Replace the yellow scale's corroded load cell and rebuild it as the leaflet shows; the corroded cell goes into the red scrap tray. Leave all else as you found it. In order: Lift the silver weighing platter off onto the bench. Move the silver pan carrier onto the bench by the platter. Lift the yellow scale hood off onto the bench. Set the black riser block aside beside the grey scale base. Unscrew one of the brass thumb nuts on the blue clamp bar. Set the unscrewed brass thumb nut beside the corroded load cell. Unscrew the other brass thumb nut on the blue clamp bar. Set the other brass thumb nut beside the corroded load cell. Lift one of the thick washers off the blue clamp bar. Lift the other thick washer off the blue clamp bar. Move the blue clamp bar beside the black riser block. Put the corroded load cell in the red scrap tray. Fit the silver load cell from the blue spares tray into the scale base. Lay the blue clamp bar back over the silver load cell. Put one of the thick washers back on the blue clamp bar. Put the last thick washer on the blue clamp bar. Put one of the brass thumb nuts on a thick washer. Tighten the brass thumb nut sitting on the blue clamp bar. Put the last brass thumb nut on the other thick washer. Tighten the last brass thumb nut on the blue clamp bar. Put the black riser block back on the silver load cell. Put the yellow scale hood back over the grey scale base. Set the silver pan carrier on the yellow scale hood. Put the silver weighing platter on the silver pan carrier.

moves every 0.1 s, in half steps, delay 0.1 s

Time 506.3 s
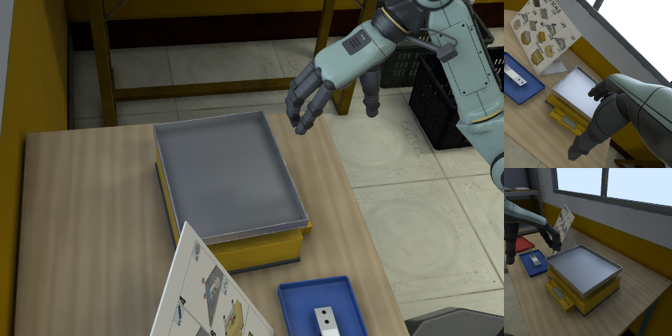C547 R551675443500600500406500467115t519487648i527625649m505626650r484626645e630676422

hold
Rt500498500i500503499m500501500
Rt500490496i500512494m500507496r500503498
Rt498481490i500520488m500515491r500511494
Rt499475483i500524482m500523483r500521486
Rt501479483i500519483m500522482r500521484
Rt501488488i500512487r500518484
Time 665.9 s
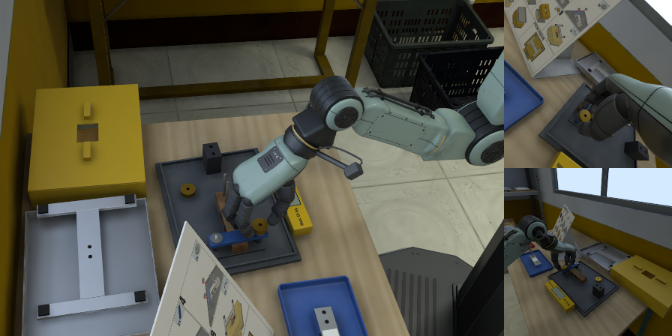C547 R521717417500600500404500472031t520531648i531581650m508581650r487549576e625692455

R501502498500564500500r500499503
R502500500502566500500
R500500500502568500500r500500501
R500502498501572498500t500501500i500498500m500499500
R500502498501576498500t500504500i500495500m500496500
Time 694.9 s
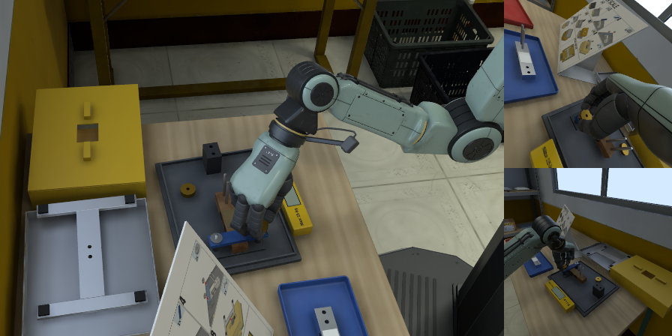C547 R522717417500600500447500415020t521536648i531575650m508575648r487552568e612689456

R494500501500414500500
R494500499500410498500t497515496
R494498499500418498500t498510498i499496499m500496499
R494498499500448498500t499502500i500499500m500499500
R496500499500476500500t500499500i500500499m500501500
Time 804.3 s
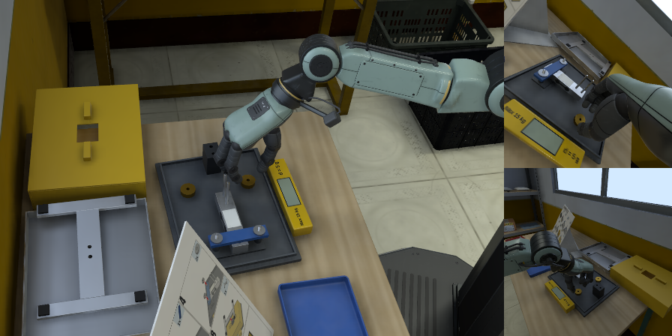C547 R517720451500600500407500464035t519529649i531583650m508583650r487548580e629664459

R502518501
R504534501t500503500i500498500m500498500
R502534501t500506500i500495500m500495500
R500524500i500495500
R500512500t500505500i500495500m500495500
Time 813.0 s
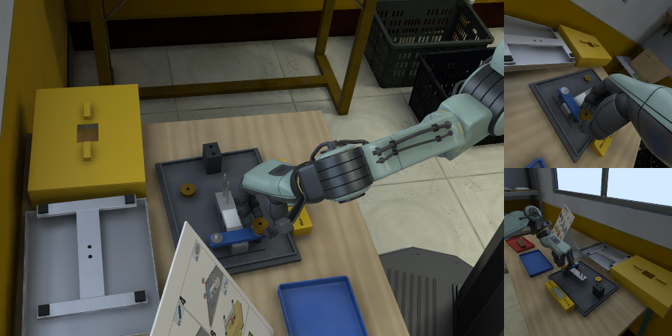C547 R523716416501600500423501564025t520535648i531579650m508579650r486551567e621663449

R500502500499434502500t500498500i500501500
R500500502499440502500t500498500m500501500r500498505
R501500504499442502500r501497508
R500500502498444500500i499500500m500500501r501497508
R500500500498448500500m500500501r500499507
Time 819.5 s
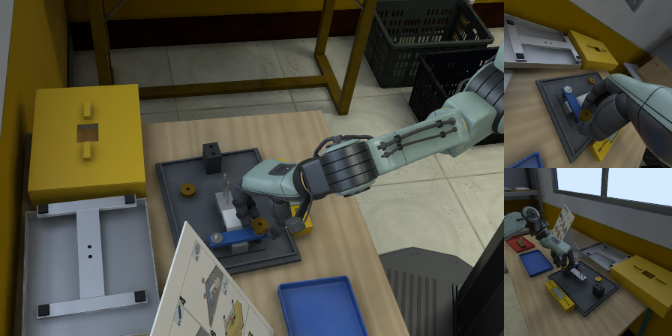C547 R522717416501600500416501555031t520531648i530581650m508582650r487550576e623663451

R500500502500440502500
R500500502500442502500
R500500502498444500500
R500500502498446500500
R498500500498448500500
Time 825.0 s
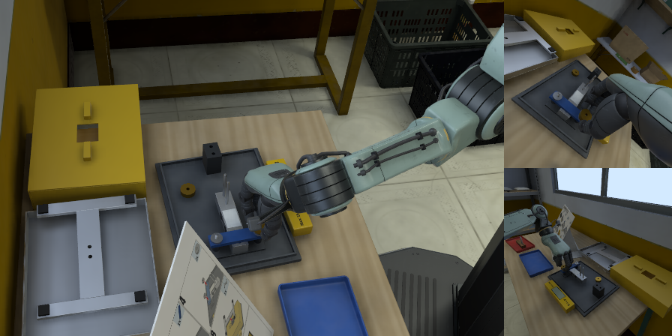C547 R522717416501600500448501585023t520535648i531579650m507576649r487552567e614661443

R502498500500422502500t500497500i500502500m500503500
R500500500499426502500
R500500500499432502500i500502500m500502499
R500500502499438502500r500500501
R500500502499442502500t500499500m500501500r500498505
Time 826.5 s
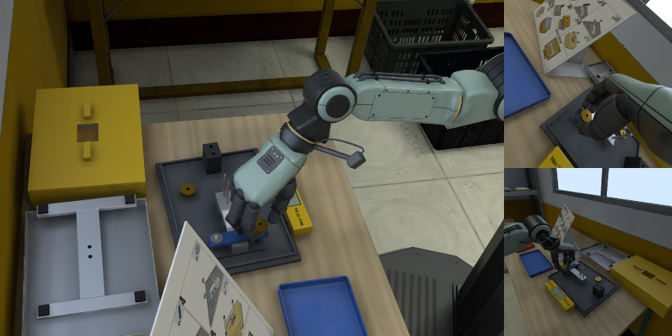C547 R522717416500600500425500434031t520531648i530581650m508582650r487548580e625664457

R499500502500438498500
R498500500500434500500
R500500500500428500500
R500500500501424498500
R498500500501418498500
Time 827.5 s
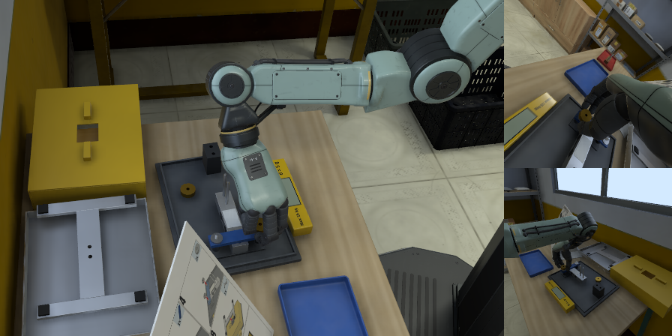C547 R522717416499600499559500419024t520533649i531577650m508577650r487548580e583649451

R502498501501480498500t500506498i500496499m500498499
R502498501502494500500t501512496i499493497m500496497r500500497
Rt501513496r500500496
Rt501513496m500495498
Rt501515496i499493498m500495498r500500497
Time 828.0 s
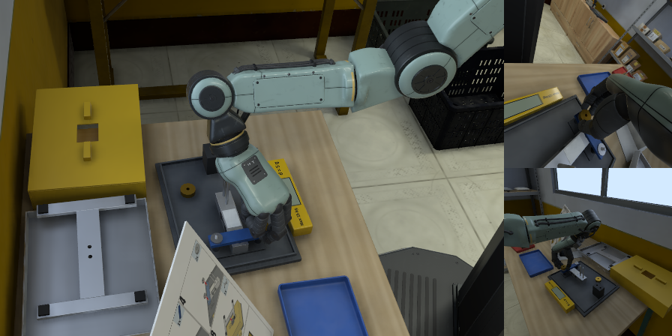C547 R522717416500600499570500429020t520535648i531576650m508574649r487548576e580647449

R500498500500514500500t501517495i499492498m500494498r500500497
R500498500500550500500m500493498r500500497
R502498501500578500500t502512497i499494498m500496498r500501497
R502498501500588500500m499495498r500501497
R502498500500588500500t503515496i498492498m499494498r500501497
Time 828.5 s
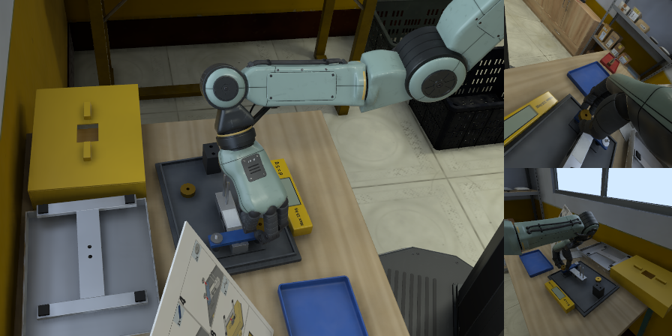C547 R522717416500600500535500406020t519536648i531575650m508575649r487549572e594655454

R502498500500586500500t503517496m500493498r500501497
R502498500499584502500
R504498499499580502500t503517495i498492497r500501498
R504498499500572502500r500502499
R502500500500566502500
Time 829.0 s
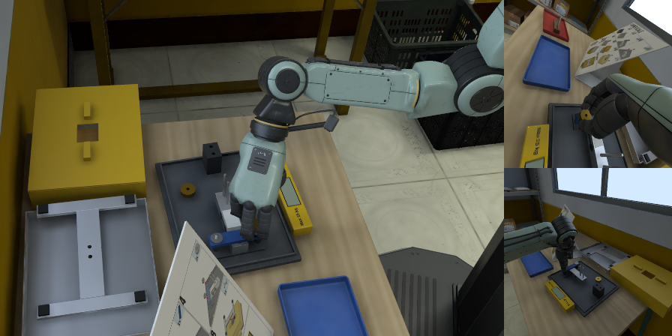C547 R522717417501600500457500410019t518536649i531575650m508575650r487550568e617663456

R502498500500564502500
R504498499500560502500
R501498498500554502500
R501498498500552500500
R501498498500552500500t505516495m499492496
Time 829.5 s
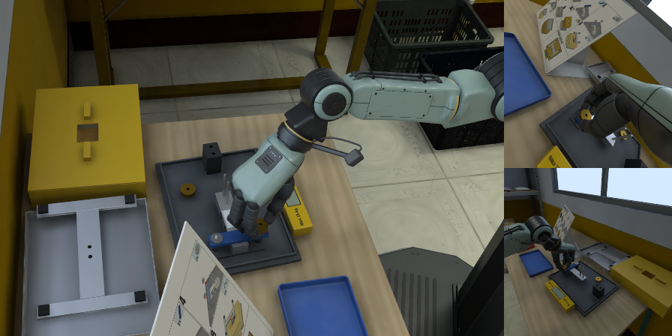C547 R522717417500600499414500448019t518537648i531576650m508575650r487552568e629664457

R501498498502552501500
R501498498502550501500
R501498498500550500500
R501498498500552500500
R501498498502554500500
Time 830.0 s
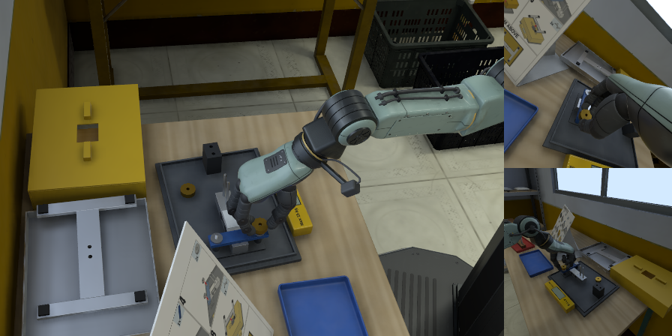C547 R522717417500600499400500496019t520537648i531576650m507574649r487552568e631664456

R501498498502554500500
R501498496502556500500t502516496i499490498m501493498
R501498496502560500500
R501498496502566500500
R499498496501572498500
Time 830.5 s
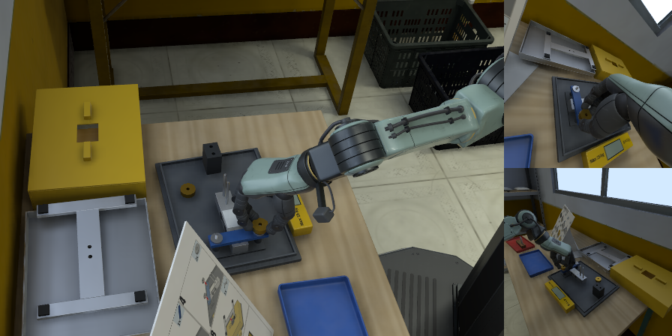C547 R522717416499600499413500549019t520537648i531576650m508575650r487552568e623663450

R499498496501578498500
R499498496501582498500
R499498496501572498500t502509498i498494498m500495498
R500498498501544498500t500502500i500499500m500499500
R500498498501506498500t500499500i500501500m500501500
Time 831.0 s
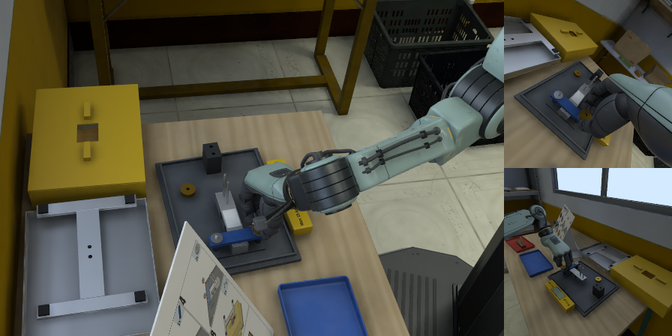C547 R522717416499600500464500593020t519537649i531576650m508575650r487552568e607658439

R500500498500460498500
R502500500500428500500t501499500i500501500m500501500
R502500500500418500500i500501500m500501500
R500500500500420500500t500496500i500504500m500504500
R498500500500426502500t500495499i499505499m500506499r500498505
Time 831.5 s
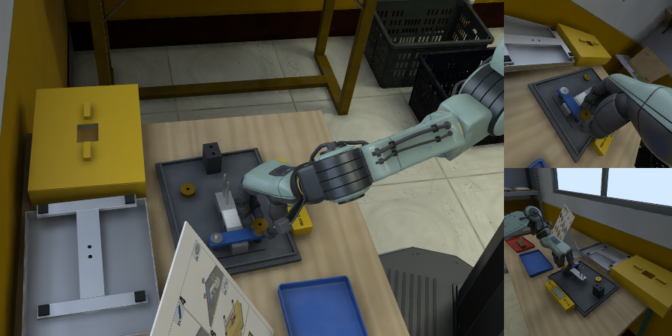C547 R523717416501600500424501565024t520535649i532579651m508578650r487552568e621663449

R500500500500434502500i499503499m500505499r500497508
R502500501499440502500t500498500m500502500r500497508
R500500502498442500500i500499500r500499506
R500502502498444500500m500499500r500500504
R500502502498448500500m500499500r500500503
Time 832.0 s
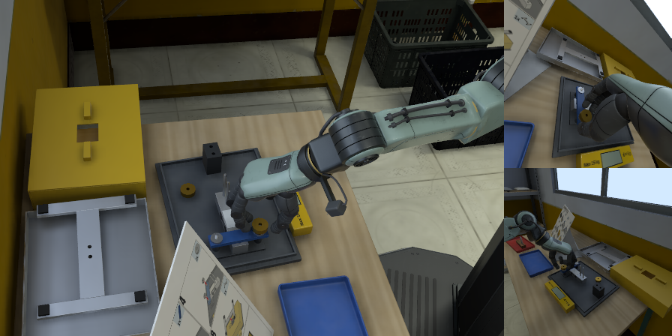C547 R522717416500600500400500509033t519530649i531582650m508583650r487549577e630664456

R500502502500450500500
R499502502500450500500
R499500502498450500500
R500500500498448500500
R500500500500448500500
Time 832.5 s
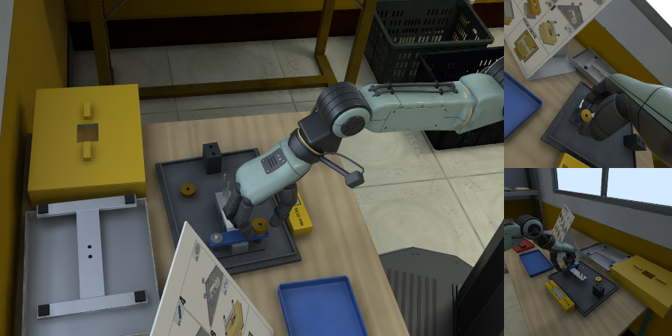C547 R522717416500600500408500460032t519530649i531582650m508582650r487549579e630664457

R499500502500448500500
R499500502500446500500
R500502500500442500500
R500500500500438498500
R498500500500434498500
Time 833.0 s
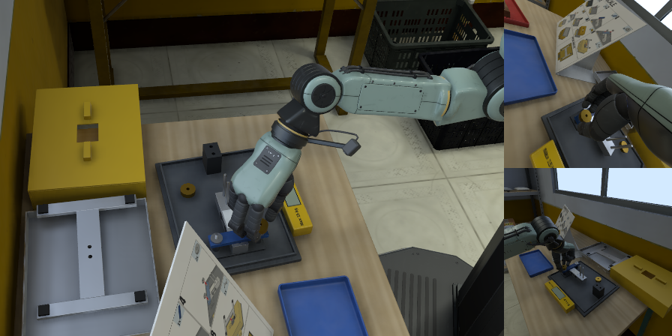C547 R522717416499600500442499418032t519530649i531582650m508582650r487549579e619663457

R498500500501428498500
R498500500501422498500
R500500500500418498500
R500500500500414498500
R498500500501412498500t500504500i500497500m500496500
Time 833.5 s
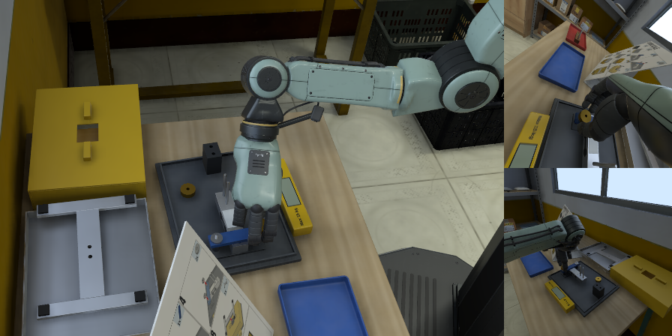C547 R522717416499600499512499401032t519530649i531582650m508582650r487549579e596656455

R498500500502410500500t500505500i500496500m500495500
R500498500502422500500t500505500i500495500m500495500
R502498500503454497500t500504500i500495500m500495500
R502498500503494497500t500501500i499500500
R502500501501542498500t500505498i499498499m500498499
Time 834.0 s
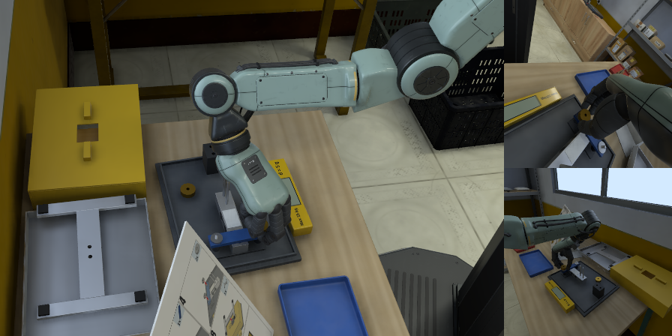C547 R521717416500600499568500427023t519534649i531577650m508575650r487549579e581648450

R502500501500576500500t501512496i499495498m500497498r500500497
R503500503500588500500t502518495i499492498m500494497r500500496
R504500501500590500500
R504500499500588500500t504516496i499492498m499493497r500500497
R504500499500586500500r500500497
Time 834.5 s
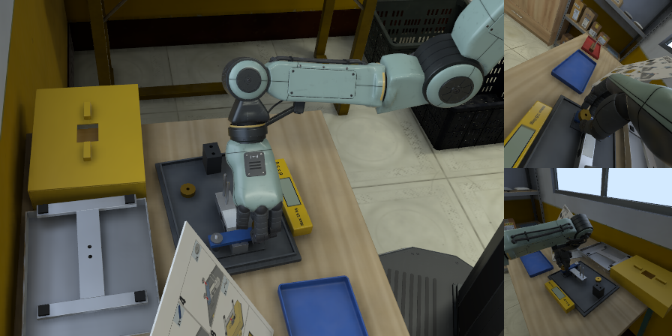C547 R521717417500600500502500400020t517536648i530576650m508574649r487549576e604659456

R504500499500582500500r500500497
R504498499500572502500t505517496r500501497
R504498499500566502500r500501497
R503498497500564502500
R503500497500560502500t505516495r500501497
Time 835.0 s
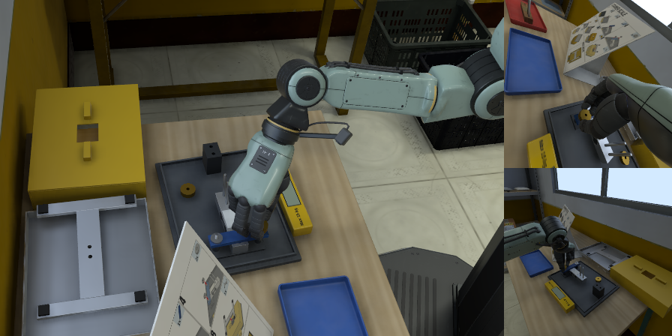C547 R522717417501600500436500423019t518537648i531576650m507574649r487550571e623664457

R503500497500556502500
R503498497500554502500
R503498497500552502500r500502499
R503498495500552500500
R503498495500552500500
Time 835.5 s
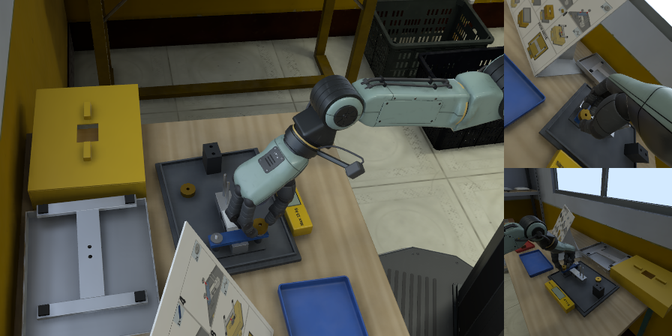C547 R522717417500600500406500466019t518537648i531577650m507574649r487551568e631664457

R501498496500550502500
R501498496500552502500
R501498496500554500500
R501498496500556500500
R501498496502558500500
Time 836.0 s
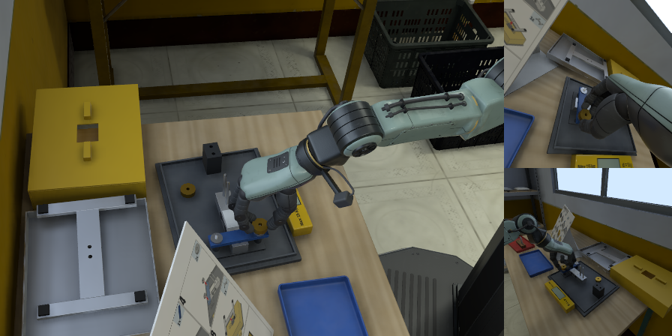C547 R522717417500600499401500516019t518537648i531577650m507574649r487552568e629664455

R499498496502560500500
R499498496500566500500
R499498494500572500500
R499498494501578498500t505515496i499490497
R497498497501582498500
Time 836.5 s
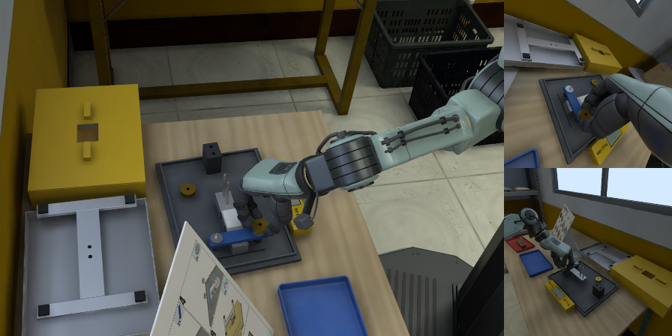C547 R523717416499600499430500571019t519537648i531577650m507574649r487552568e616662445

R497498497502574500500t503509498i499494499m500496499
R497498497502546500500t500502500i499499500m500499500
R497498497502522500500t499500500i500501500m500501500
Ri500501500
Rt501500500i500501500m500501500
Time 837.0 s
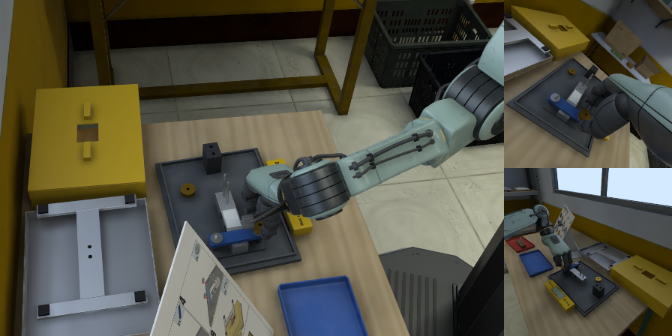C547 R522717416500600500470500595022t518536649i531578650m507576649r487552568e606658438

Rt501499500i500501500m500501500
Rt501496500i500504500m500504500
R500500500t501496499
R500500500500498500500t501498500i500502500
R500500502500470498500t501499500m500502500r500498504
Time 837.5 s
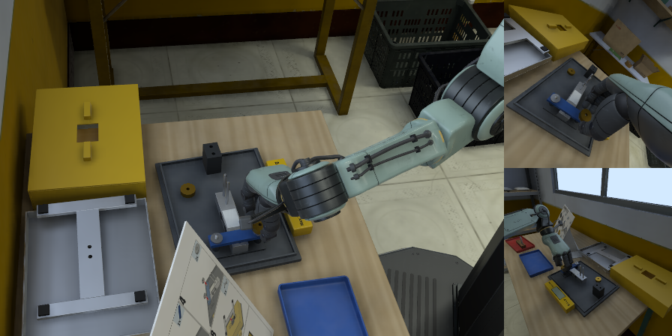C547 R522717416500600500469500595030t519532648i531582650m507580649r487552568e606658437

R500500502500436498500t500499500i500499500r500497508
R502500501498420500500t500499500r500497508
R503498503499420502500m501501500r500499506
R503500503499424502500r500499504
R500502502499430502500r500500503
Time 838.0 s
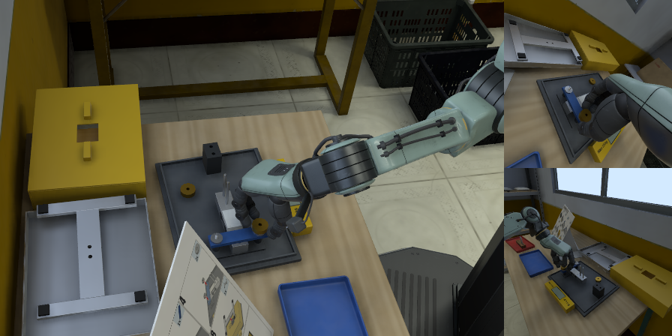C547 R522717416501600500415501553031t519531648i531581650m508582649r487549577e622663450

R500500500499436502500
R500500500499440502500r500500501
R500500502499444502500
R500500502500446502500
R499498502500448500500
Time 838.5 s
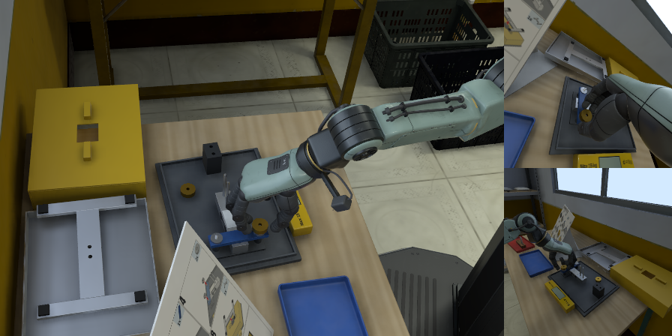C547 R522717416500600501400500499031t519531648i531581650m508582649r487548579e631664456

R499500502498450500500
R500500500498450500500
R500500500498448500500
R500500502498448500500
R500500502500448500500
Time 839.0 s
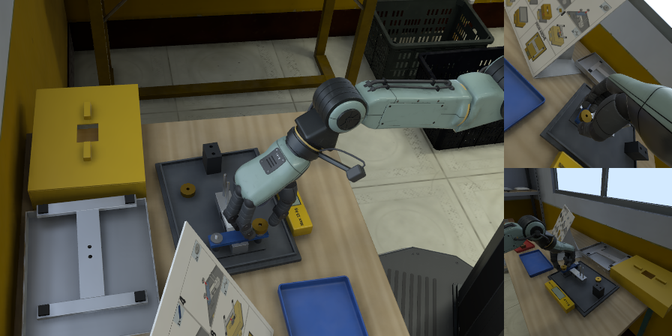C547 R522717416500600500413500451031t519531648i531581650m508582649r487548579e630664457

R498500500500446500500
R498500500500444498500
R498500500500440498500
R498500500500438500500
R498500500500432500500
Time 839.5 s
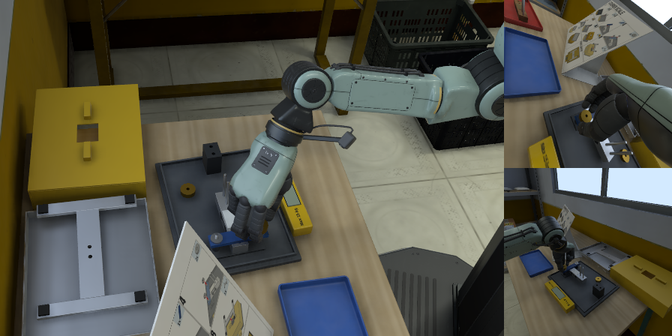C547 R522717416499600500453499412031t519531648i531581650m508582649r487548579e618663456

R498500500501424498500
R498500500501420498500
R498500500500416498500
R500500500501412498500t500501501i500497500m500499501
R500500500501410498500t500504501i500495500m500496501
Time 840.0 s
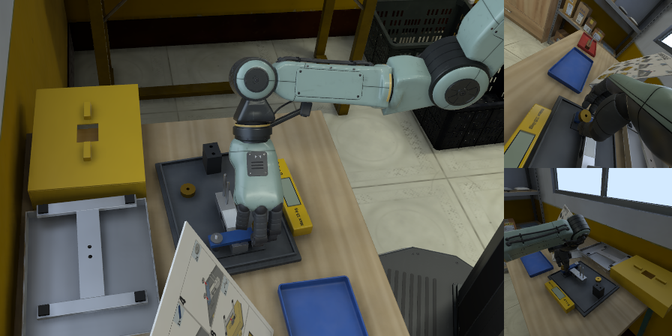C547 R522717416499600499529500404031t519531648i531581650m508582650r487548579e594655454

R500498500501414498500i500494500m500495500
R500498500501438498500t500506500i500495500m500494500
R500498500501470498500t501503499i500498499m500499499
R502498500502518500500t501510497i499496498m499497498r500500498
R502500500502564500500t501513496i499495498m499496498r500500496
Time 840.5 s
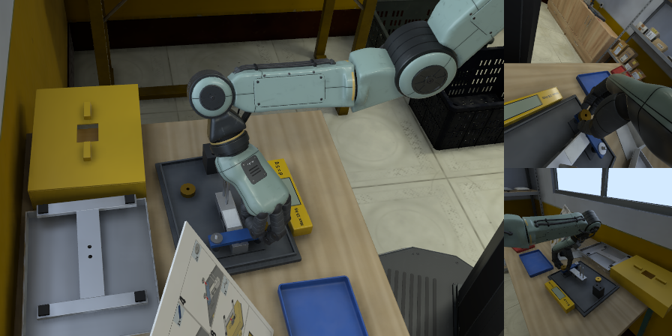C547 R521717416500600500563500422022t520535649i531576650m508576649r487548579e582649450

R502500501500586500500t501514496
R502498501500590500500t502514496i499494499m500496499r500500496
R502498500500588500500t503516495i498492498m500495498r500500497
R501500498500586500500m500494498r500500497
R502498500500584502500t503517495i498491497m500493497r500501497
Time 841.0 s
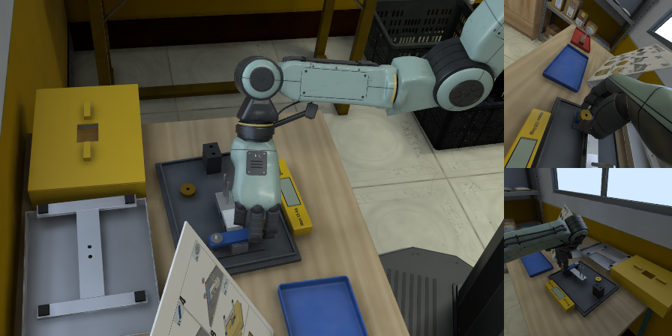C547 R522717417501600500485500401020t518536648i531576650m508575649r487549573e606660456

R502498500500578502500m500494498r500501497
R501498498499570502500
R502498500500566502500r500501497
R502498500500562502500
R501498498500556502500
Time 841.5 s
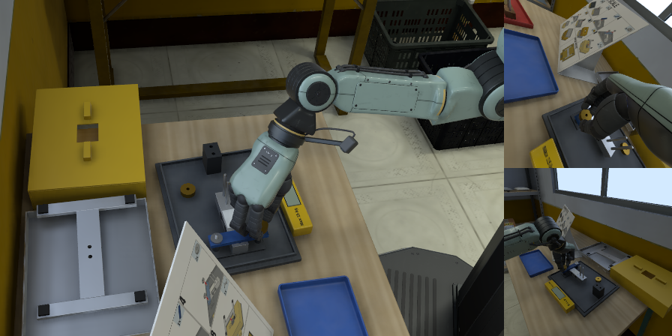C547 R522717417501600500427500432019t518537648i531575650m508575649r487550569e625664457

R501498498500552502500t504517496r499502499
R502498500500552502500
R501498498500552500500
R501498498500552500500
R501498498500552500500
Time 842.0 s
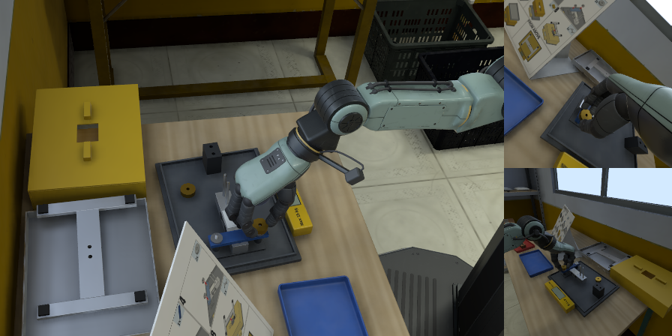C547 R522717417500600499403500475019t518537649i531576650m508575649r486552568e631664457

R501498498502552501500
R500498498502554501500t505516495m500492497
R500498498500556500500
R500498498500556500500
R500498498502558500500
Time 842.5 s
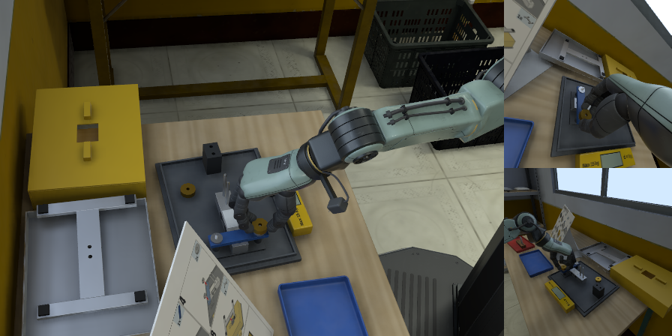C547 R522717416500600499404500527019t519537648i531576650m508575649r486552568e628664454

R500498498502564500500
R499498496502570500500
R499498496502574500500
R500498498500580500500
R500498498500584498500t502514496i499491498m500494498
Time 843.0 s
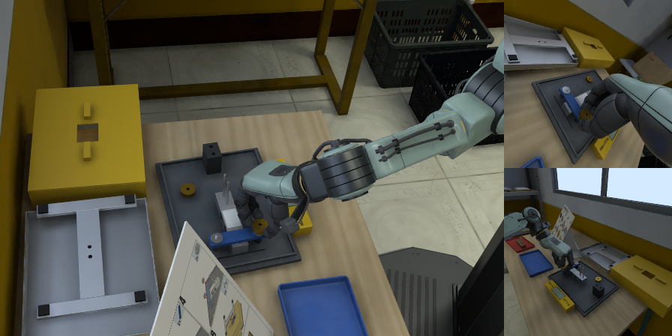C547 R522717416499600499442500582019t520537648i531576650m508575649r486552568e614661444

R500498498501562498500t501506498i499496499m500498499
R500498498502528500500t499500500i499500500m500501500
R500498498502482500500t500499500i500501500
R500498500500440498500i500501500
R502500501500422500500t501499500i500501500m500501500
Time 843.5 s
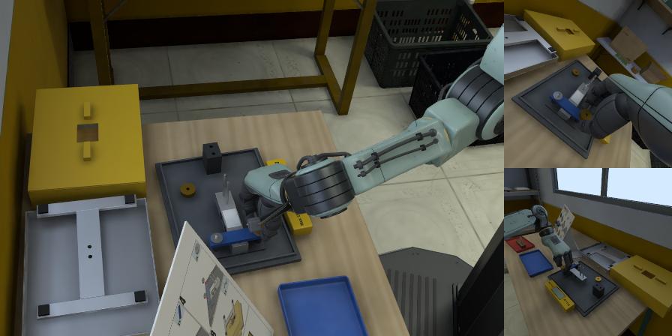C547 R522717416501600500447501585023t519535649i531578650m507577649r486552568e612660442

R500500500500420502500t501498500i500502500m500502500
R500500500500424502500t500496500i500504500m500505500
R500500500498430500500t500496500
R500500502498438500500i500501500m500502500r500499502
R500500502499442502500r501497507
